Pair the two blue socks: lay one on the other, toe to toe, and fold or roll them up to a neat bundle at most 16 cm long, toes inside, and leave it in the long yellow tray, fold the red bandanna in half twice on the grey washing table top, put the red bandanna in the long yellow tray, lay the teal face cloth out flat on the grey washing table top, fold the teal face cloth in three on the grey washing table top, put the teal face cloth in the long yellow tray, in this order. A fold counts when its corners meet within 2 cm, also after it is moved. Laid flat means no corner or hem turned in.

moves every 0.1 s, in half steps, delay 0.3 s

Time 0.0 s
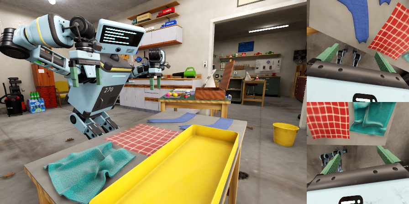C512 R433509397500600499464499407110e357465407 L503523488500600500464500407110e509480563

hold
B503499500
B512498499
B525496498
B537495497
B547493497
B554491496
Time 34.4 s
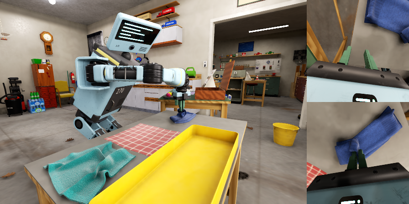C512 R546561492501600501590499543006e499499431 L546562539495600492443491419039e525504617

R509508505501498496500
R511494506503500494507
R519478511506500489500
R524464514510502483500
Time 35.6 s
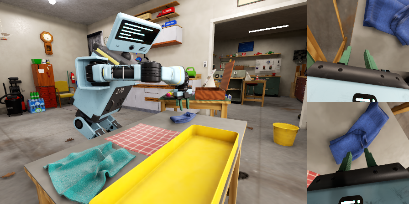C512 R550558487513599505596486526038e497498425 L549562536495600492443491418039e527504615

R427504417501566510500e446498424 L556512445
R429500417501566508508e442498427 L552508449
R428502419501564508500e437498431 L539508463
R430500422503562508506 L526504475
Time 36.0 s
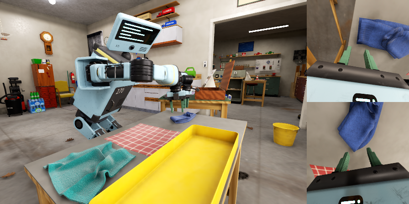C512 R534558469509600501597491479053e487496407 L561565525495600492444490418039e532506601

R432498426503562508500 L514500488
R437500433501556508503
R455500449499542506500
R472500468499526504500
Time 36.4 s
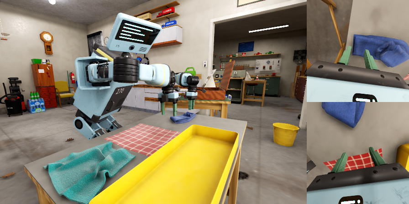C512 R519558452504600500577497436067e473495392 L569566518495600492444490418039e535507590

R486500484500512502500
R495502493500506502500
hold
R500500500
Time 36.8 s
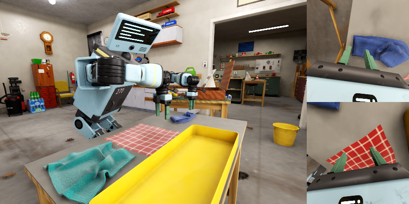C512 R510558442501600500556500417070e462496383 L569566518495600492444491418039e535507590

hold
hold
L498518500
L498536500
L498540500
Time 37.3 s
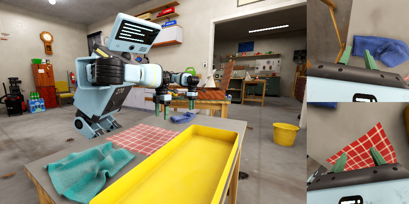C512 R510558441500600500555500416070e461496383 L569566518495600492444491418039e535507590

L498532500
L498524500
L500516500
hold
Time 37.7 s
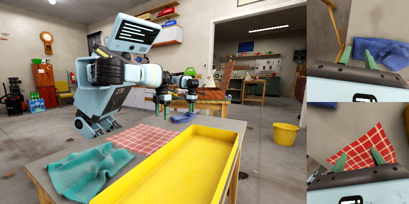C512 R510558441500600500555500416070e461496383 L569573518495600492444491418039e534510589

L500502500
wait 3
L500502500
L500504500
L500506500
hold
L500508500
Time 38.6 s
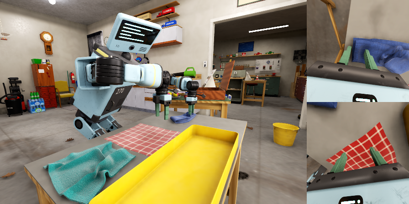C512 R510558441500600500555500416070e461496383 L569576518495600492444491418039e534512589

hold
L498506498500500500491
L497506495
L495506493500500500484
L493506491
L495506493500500500490
L493506491
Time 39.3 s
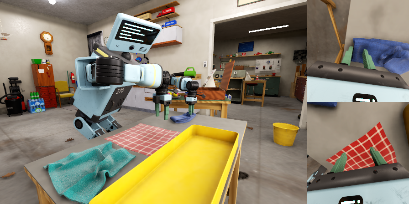C512 R510558441500600500555500416070e461496383 L568576517496600492444491418030e534512589

L493506491500500500494
L491506491500500500494
L493508491
L495506493
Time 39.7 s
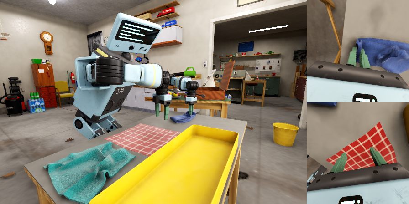C512 R510558441500600500555500416070e461496383 L567576516496600492444491418011e534512588

L495506495
L496506497500500502490
hold
hold
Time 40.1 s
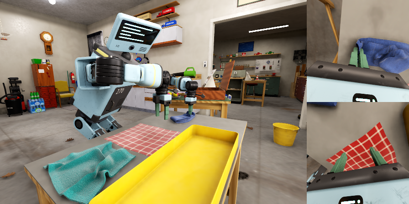C512 R510558441500600500555500416070e461496383 L566576514496600492444491418005e534512587

L494492497504502499500
L491476493506504497500
L482454481506508497500
L472438472509510495500
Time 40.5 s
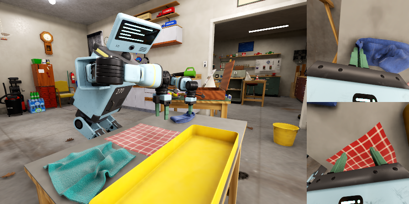C512 R510558441500600500555500416070e461496383 L566576514495600491444490418004e534512587

L459436458511512493500
L453444449509512493500e504464454
L446456440507510495500e504466444
L440470435507510495500
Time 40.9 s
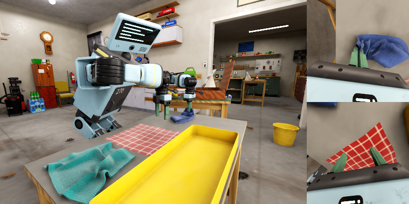C512 R510558441500600500555500416070e461496383 L562567510498600497440496420004e536508583

L437486433509510495500
L439496433507510493500
L438516435507512493500
L442532439507512493500
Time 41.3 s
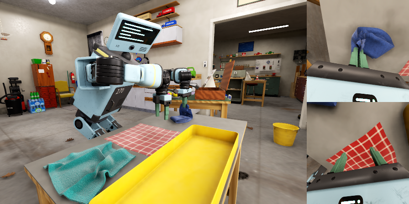C512 R510558442500600500555500416070e461496383 L551557497502600503433504426004e536501571

L453548449507512493500
L465554461507512491510e481516447
L477544475505508493506
L488530486503506496510
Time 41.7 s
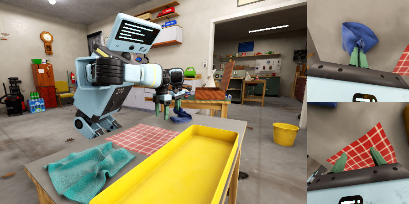C512 R510558441500600500555500416070e461496383 L538560483508599508428512432004e534502555

L493512493498502500500
L491498493495500503504
L484482488493500509500
L478470483490500513500
